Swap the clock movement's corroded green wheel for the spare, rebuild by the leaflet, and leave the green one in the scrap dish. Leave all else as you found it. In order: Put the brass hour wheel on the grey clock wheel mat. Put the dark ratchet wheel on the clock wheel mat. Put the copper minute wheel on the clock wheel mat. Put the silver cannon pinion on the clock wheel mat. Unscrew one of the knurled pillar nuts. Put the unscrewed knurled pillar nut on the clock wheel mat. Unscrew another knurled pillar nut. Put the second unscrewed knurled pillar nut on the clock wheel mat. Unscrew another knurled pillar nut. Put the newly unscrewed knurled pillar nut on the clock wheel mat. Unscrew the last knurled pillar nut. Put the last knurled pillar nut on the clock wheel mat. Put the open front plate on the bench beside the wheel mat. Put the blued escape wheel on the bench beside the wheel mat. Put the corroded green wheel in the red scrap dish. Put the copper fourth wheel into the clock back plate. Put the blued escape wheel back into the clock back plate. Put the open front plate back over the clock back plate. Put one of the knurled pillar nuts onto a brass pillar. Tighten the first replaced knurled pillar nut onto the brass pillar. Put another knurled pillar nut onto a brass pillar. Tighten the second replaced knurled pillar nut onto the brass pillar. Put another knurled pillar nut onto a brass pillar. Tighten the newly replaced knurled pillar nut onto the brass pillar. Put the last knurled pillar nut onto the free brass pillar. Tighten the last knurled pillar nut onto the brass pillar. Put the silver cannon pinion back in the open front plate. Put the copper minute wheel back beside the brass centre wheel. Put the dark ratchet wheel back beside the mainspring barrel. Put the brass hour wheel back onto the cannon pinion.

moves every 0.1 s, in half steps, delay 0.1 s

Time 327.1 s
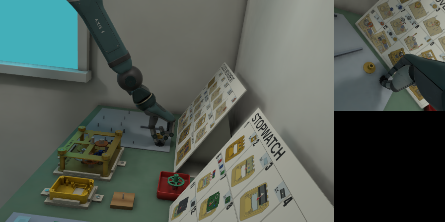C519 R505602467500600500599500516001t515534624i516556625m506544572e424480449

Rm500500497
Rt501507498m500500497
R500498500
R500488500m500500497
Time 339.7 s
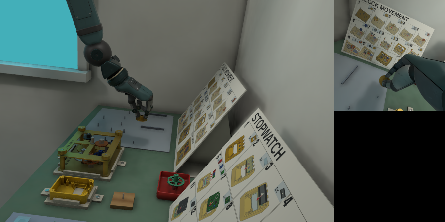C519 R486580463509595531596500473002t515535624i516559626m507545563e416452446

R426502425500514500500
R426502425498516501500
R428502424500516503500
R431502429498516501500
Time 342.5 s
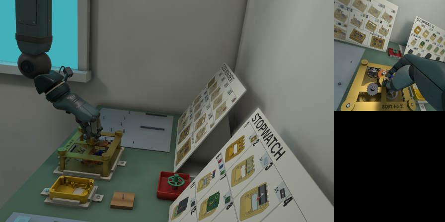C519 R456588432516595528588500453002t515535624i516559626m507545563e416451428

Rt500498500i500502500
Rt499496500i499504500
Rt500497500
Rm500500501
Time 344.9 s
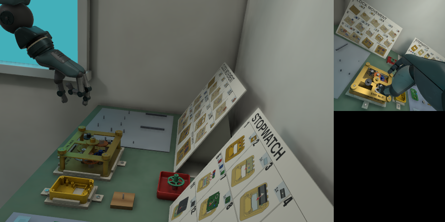C519 R444562433509598515596495472029t515517625i515577625m506544575e397426431

hold
hold
hold
hold
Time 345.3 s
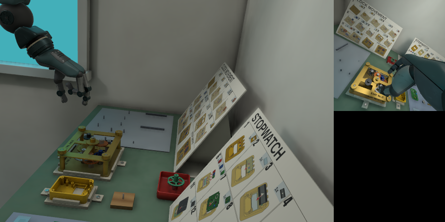C519 R444562433509598515596495472029t515517625i515577625m506544575e397426431

hold
hold
hold
hold
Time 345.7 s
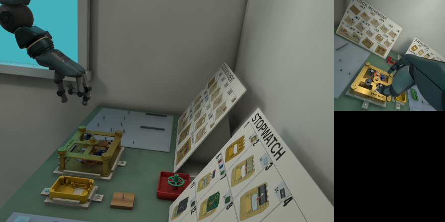C519 R444562433509598515596495472029t515517625i515577625m506544575e397426431

done
